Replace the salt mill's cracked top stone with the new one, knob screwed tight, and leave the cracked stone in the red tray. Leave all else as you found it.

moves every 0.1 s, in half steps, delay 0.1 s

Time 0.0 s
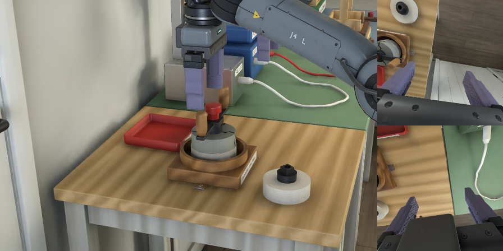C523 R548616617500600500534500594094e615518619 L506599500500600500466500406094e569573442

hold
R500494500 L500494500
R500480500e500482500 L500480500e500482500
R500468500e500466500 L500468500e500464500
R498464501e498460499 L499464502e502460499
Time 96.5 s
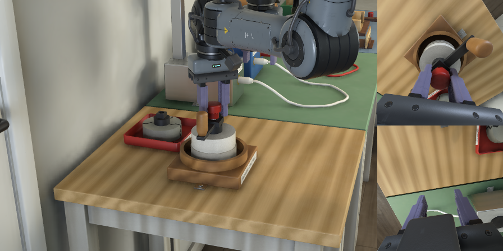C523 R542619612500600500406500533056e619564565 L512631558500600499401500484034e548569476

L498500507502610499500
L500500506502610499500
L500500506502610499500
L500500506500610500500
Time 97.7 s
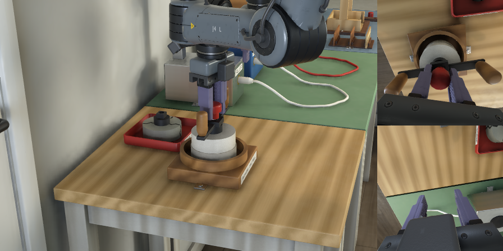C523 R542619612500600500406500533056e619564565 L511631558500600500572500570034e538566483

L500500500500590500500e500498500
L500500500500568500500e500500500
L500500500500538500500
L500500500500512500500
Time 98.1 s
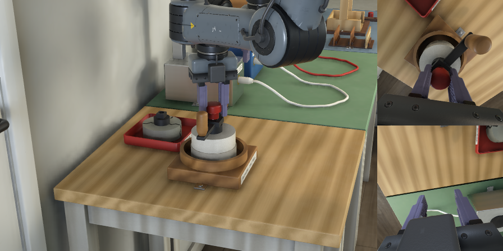C523 R542619612500600500406500533056e619564565 L511631558500600500599500516034e538566483

R500500500
hold
L500500500500500500512
hold
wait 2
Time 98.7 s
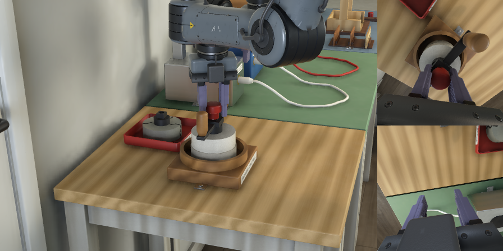C523 R542619612500600500406500533056e619564565 L511631558500600500599500513035e537566484

hold
hold
hold
L500500500500482500500
L500500500500456500500
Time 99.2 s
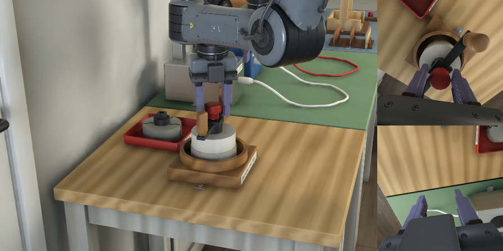C523 R542619612500600500406500533056e619564565 L511631558500600500599500515046e537566484

L500500500500428500500
L500500500500404500500
L500500500500392500500
L500500500500390500500
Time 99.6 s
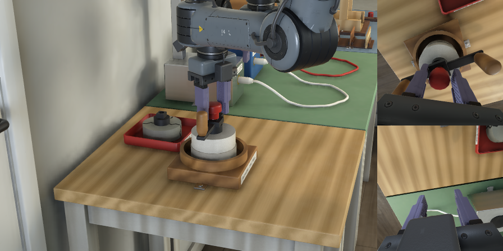C523 R542619612500600500406500533056e619564565 L511631558500600500572500570046e542567482

L500500500500390500500
L500500500501390502500
L500500500501390502500
L499500498500390500500
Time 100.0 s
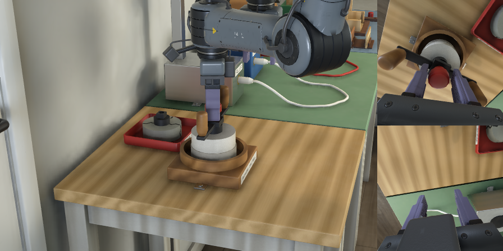C523 R542619612500600500406500533056e619564565 L511631558500600500494500600046e546568478

L500500500500390500500
L500500500500390500500
L500500500500390500500
L498500501500390500500
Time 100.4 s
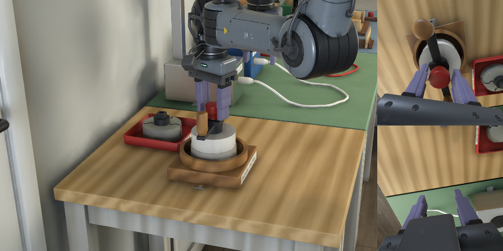C523 R542619612500600500406500533056e619564565 L511631558500600500421500561046e548569476

L501500502501390502500
L501500502501390502500
L500500500500390500500
L498500501500390500500
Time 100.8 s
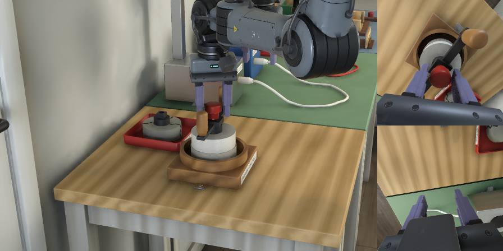C523 R542619612500600500406500533056e619564565 L512631558500600500402500480046e549569476

L498500501500390500500e500496521
L500500500500390500500
L502500499500390500500
L499500498500390500500
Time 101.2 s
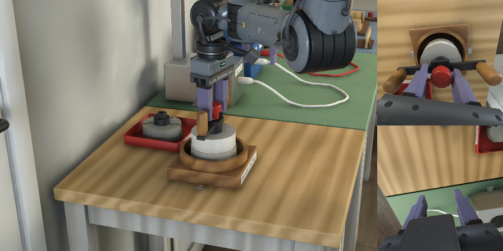C523 R542619612500600500406500533056e619564565 L511631559500600500451500413046e549568480

L500500500500390500500
L500500500499390498500
L500500500500392500500
L500500500498392501500e498496515
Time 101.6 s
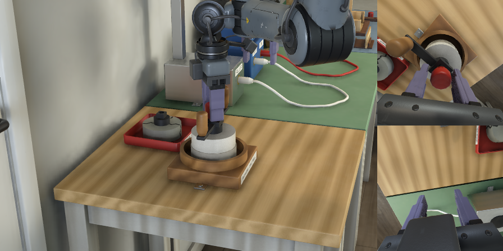C523 R542619612500600500406500533056e619564565 L511631558500600501533500406046e550567486

L500500500498390501500e495500504
L498500499500390500500e498500499
L501500502502390499500e502500499
L502500499500390500500e499500498
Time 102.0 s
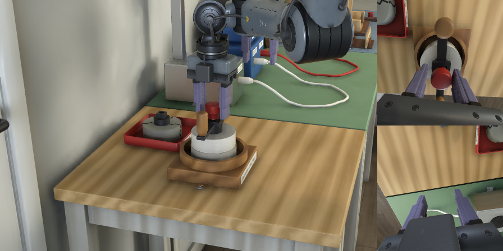C523 R542619612500600500406500533056e619564565 L511631558500600500593500463046e550567488

L500500500500388500500e498500501
L500500500500390500500e499500498
L502500499500408500500e499500498
L499500498500432500500e500500500
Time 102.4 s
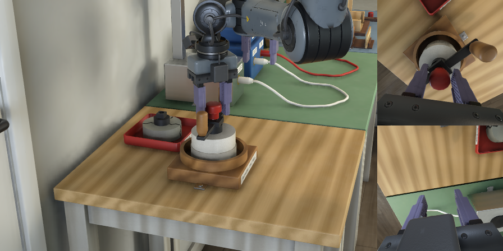C523 R542619612500600500406500533056e619564565 L511631558500600500590500543046e550567488

L498500501500462500500
L500500500500486500500
hold
hold
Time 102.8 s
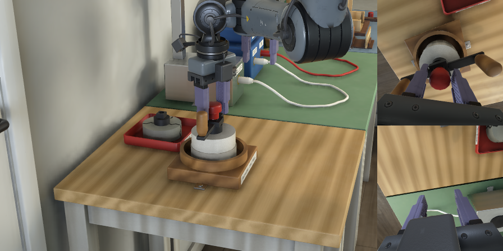C523 R542619612500600500406500533056e619564565 L511631558500600500576500564046e550567488

L501500502500502500460
L501500502500502500460
L500500500500500500460
hold
L500500500500500500460
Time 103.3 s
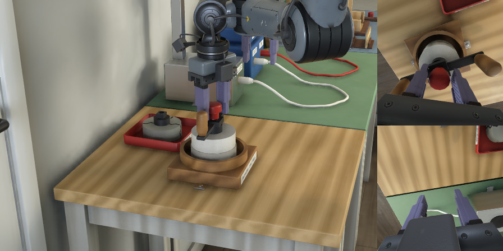C523 R542619612500600500406500533056e619564565 L511631558500600500577500564044e550567488

L501500502500500500490
L500500500500502500490
L500500500500520500490
L500500500500542500500
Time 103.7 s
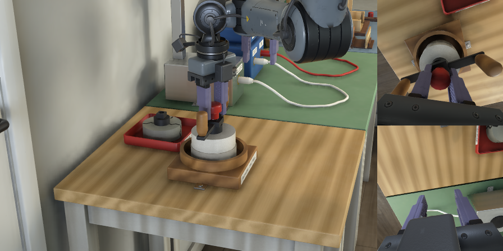C523 R542619612500600500406500533056e619564565 L511631558500600500577500564034e550567488

L500500500500570500500
L500500500500596500500
L500500500500606500500
L500500500500608500500
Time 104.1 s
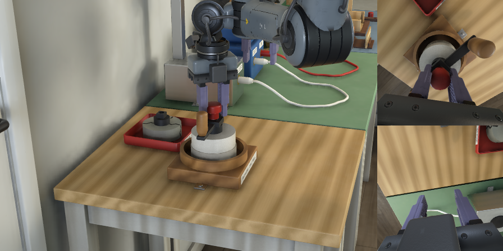C523 R542619612500600500406500533056e619564565 L511631558500600500598500517034e549568484

L498500501500610500500
L498500501500610500500
L498500501500608500500
L496500501500608500500
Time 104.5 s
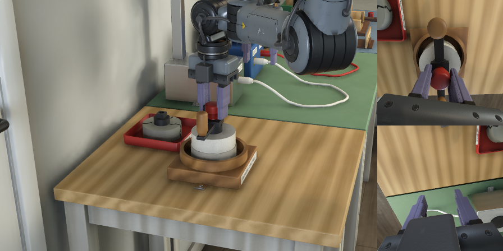C523 R542619612500600500406500533056e619564565 L512631558500600500578500438034e549568479

L496500501500610500500
L496500501500608500500
L497500503500608500500
L495500504500610500500
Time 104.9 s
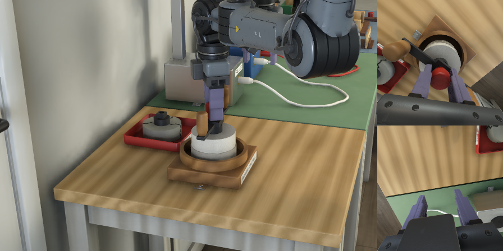C523 R542619612500600500406500533056e619564565 L512631558500600500507500400034e549569476

L495500504500610500500
L495500505501608502500
L495500505501608502500
L495500505500610500500
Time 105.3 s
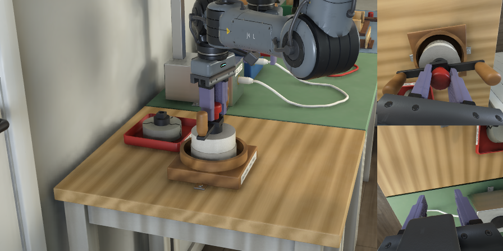C523 R542619612500600500406500533056e619564565 L512631558500600500430500429034e548569476

L498500507500610500500
L498500507502610501500e478496517
L498500507502608499500
L498500507500608500500
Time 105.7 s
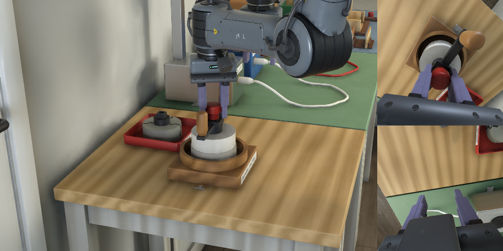C523 R542619612500600500406500533056e619564565 L512631557500600500400500505034e546568478

L500500506502610499500
L500500506502610499500
L502500506500608500500
L502500506500608500500e477494508
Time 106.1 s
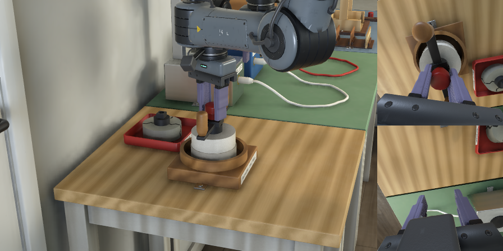C523 R542619612500600500406500533056e619564565 L511632558500600500437500578034e540567482

L502500506500610500500e492498502
L501500504500608500500e499500502
L503500503500590500500e499500502
L503500503500568500500e500500500
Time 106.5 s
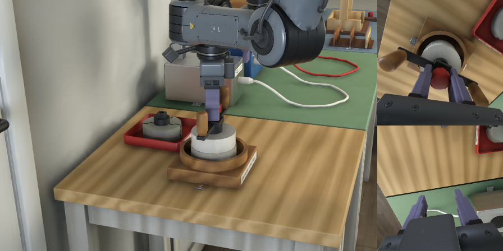C523 R542619612500600500406500533056e619564565 L511632558500600500515500599034e537566483

L502500501500554500500e502498501
L502500501500548500500e501498502
L502500501500546500500e501498502
L501500502500546500500e502500501
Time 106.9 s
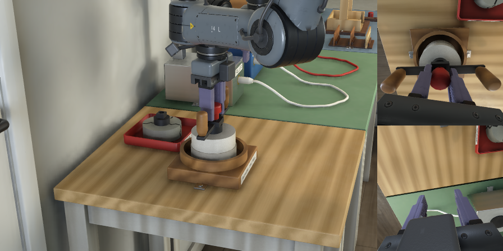C523 R542619612500600500406500533056e619564565 L511632558500600500556500583035e537566483

L501500502500542500500
L501500502500534500500
L501500502500524500500e498498501
hold
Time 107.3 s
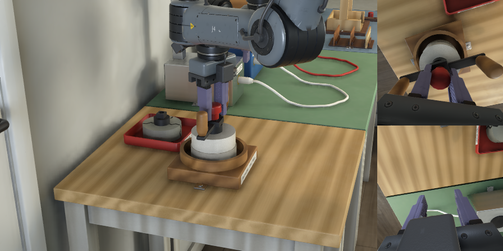C523 R542619612500600500406500533056e619564565 L511632558500600500575501566035e537566483

hold
hold
L501500502502506499526
hold
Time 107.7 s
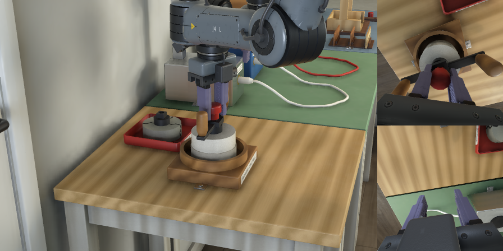C523 R542619612500600500406500533056e619564565 L511632558500600500578501563034e538566483

hold
hold
hold
hold
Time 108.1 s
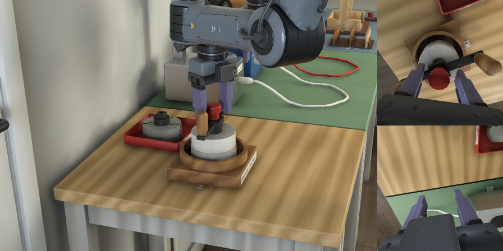C523 R542619612500600500406500533056e619564565 L511632559500600500579500561060e537566483

hold
Le517504495
Le526506491
Le524506489
Le521504486
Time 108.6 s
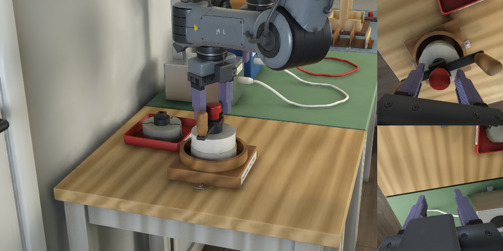C523 R542619612500600500406500533056e619564565 L511632558500600500579500561060e540567482

Le519504486
Le515502488
L499490498
L499472498
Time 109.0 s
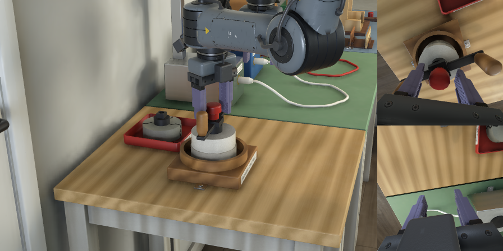C523 R542619612500600500406500533056e619564565 L511632558500600500579500561060e544568479

L498454499500494500500
L496442495500480500500
L493442481498462501500e539500498
L484452465498448501500
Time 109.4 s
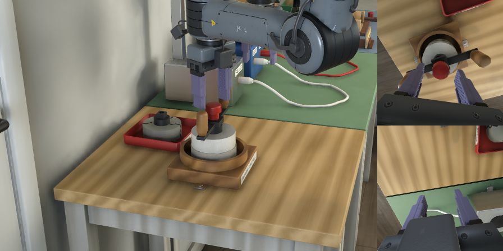C523 R542619612500600500406500533056e619564565 L511622558500600501575500566060e551568481

L474466449500436500500
L467480439500422500500
L467492434500416500500
L468500436500416500500
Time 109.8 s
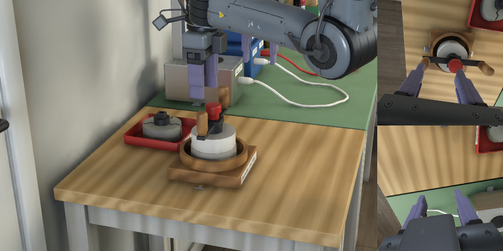C523 R542619612500600500406500533056e619564565 L506614547500600500534500594060e558569476

L468506436498416501500
L465512435498416501500e502502456
L465514433500420500500e505500459
L467516432500428500500
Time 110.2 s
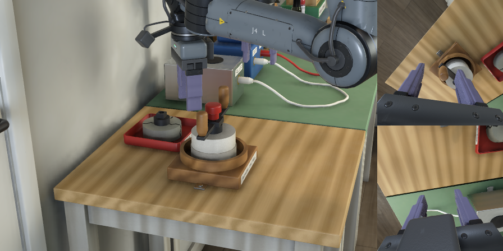C523 R542619612500600500406500533056e619564565 L498615533500600500469500595060e560569468

L471514440498442501500
L477510454498462501500
L485504475501482502500
L495500491500494500500
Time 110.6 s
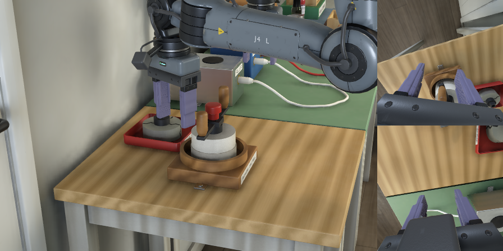C523 R542619612500600500406500533056e619564565 L492618520500600500431500572060e562569463

L499500498
hold
L500500500
hold
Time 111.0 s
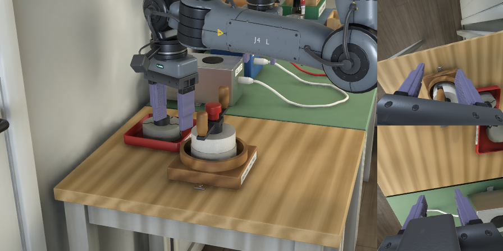C523 R542619612500600500406500533056e619564565 L491618518500600500429500570060e562569463

hold
hold
hold
hold
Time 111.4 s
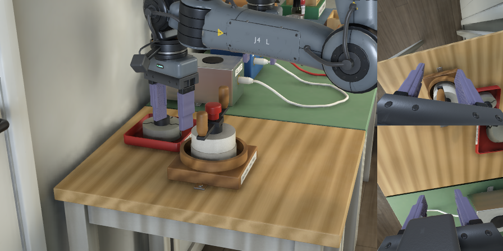C523 R542619612500600500406500533056e619564565 L491618518500600500429500570060e562569462

hold
hold
hold
hold
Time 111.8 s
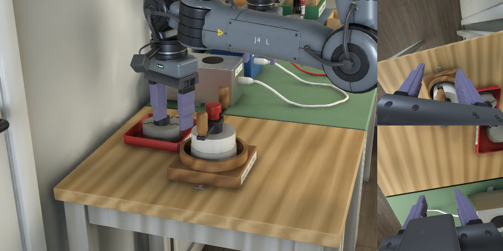C523 R542619612500600500406500533056e619564565 L491618518500600500429500570060e562569462

done
